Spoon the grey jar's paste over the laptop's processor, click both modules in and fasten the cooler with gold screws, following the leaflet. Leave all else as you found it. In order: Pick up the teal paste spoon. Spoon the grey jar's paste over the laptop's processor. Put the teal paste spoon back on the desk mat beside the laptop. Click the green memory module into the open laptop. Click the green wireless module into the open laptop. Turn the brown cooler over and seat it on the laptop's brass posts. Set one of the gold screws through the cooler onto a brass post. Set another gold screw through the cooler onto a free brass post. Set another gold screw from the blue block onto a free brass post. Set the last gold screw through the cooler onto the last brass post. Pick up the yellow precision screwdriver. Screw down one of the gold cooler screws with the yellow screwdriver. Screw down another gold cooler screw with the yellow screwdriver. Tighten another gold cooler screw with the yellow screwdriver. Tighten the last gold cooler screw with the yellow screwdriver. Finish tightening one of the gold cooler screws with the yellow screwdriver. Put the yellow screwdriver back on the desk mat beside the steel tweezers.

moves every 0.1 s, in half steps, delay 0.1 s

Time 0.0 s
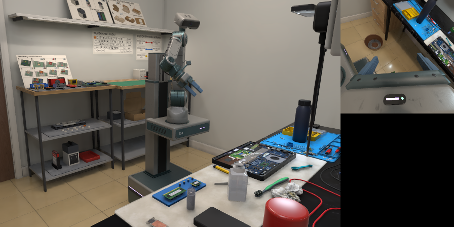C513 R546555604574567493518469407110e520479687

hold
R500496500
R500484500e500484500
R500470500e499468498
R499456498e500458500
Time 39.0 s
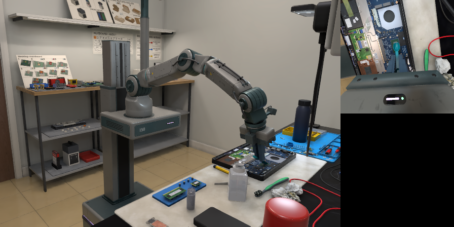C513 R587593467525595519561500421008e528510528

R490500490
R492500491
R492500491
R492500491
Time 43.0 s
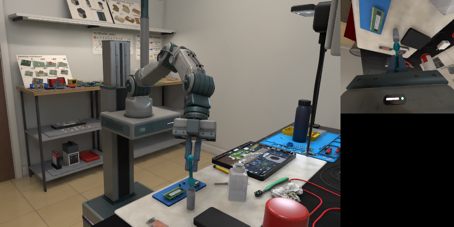C513 R518575403488587451597499476008e509506516

R498518501
hold
R500506500
hold
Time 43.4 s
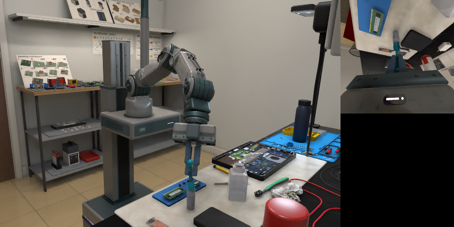C513 R518578403488586451597499476008e509507516

hold
R500488500
R500468500
R500436500
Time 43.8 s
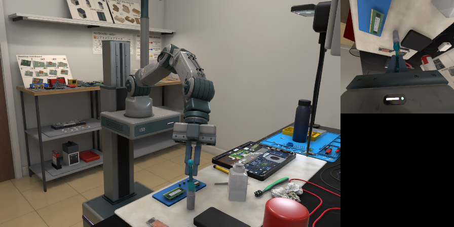C513 R518577403488587451597499476008e509507516

R503420508
R518424529508506497500
R535444558517514493500
R551468581525520490500
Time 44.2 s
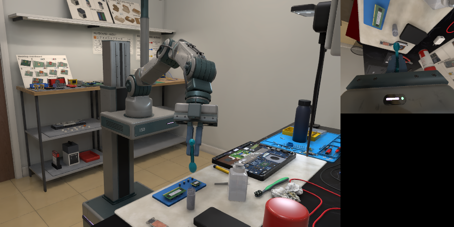C513 R520563405488588453597499474008e508501518

R562484593528522488500
R565494598530522487500
R568498599530522487500
R570506595531522488500
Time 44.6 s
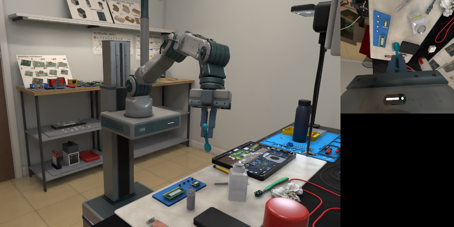C513 R532558423490595471591497459008e512495524

R573514588531524486500
R580526581529524482500
R583536574526524482500
R587548566525524480500
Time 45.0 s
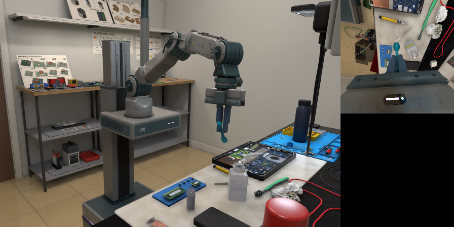C513 R547560442497600493583498444008e516494528

R588556558522524480500
R588560551522524480500
R588562546522524480500e525542495
R583568543521522481500e525542497
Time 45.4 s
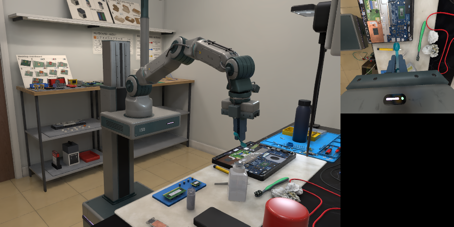C513 R565571454511599509571498430008e520500527

R574570541516520484500e520534498
R554568533509512489500e517526500
R530560523
R512536511
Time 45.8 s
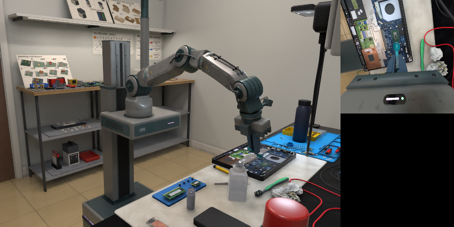C513 R580584462522596517561500421008e525507527

R503512505
R500500500
hold
hold
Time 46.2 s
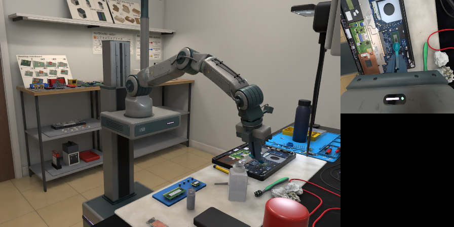C513 R582591464524595518561500421008e526509527

R503508498
R507514495501500502500
R507514500
R508506504
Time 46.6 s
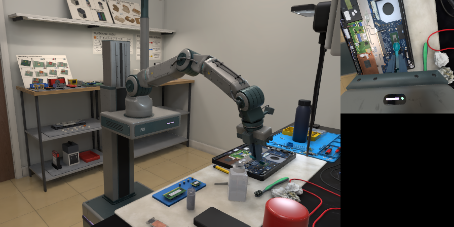C513 R583592464524595518561500421008e527511526

R508500509
R508500509
R508500509
R510500510
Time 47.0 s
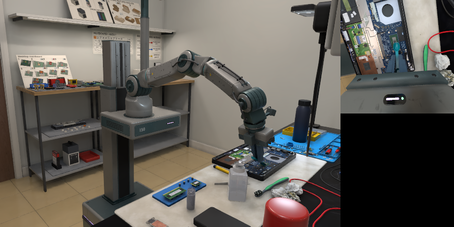C513 R585593465523596518561500421008e528512527

R510500510
R510500510
R508500509
R510500508
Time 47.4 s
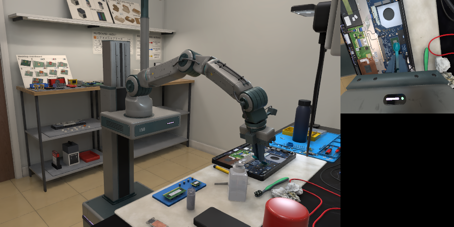C513 R586593467523596518561500421008e528511528

R508500509
R508500509
R507500510
R501500509
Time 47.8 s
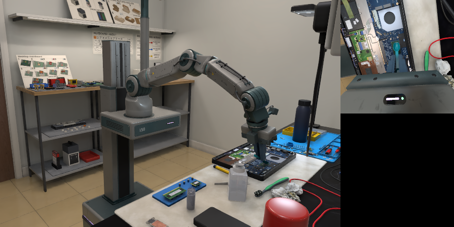C513 R588593469523596518561500421008e529511529

R497500507
R494500502
R491502497
R490500492
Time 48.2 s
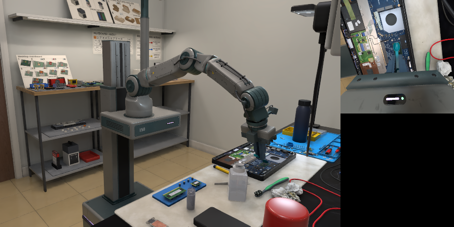C513 R588593470523596518561500421008e529509530

R489500491
R490500490
R490500490
R490500490
